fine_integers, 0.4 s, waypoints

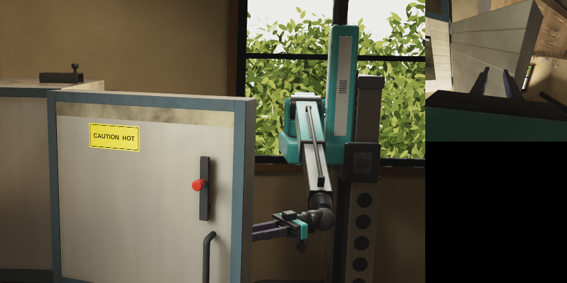R 344 881 914, 90 44 -5, -44 90 0, 40. Camera 440 2307 1425, 1 -99 -16, -100 -1 2
34432,88076,91408,-3679,15854,3529,3990

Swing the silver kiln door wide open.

28477,84992,91408,-3664,15852,3514,3990
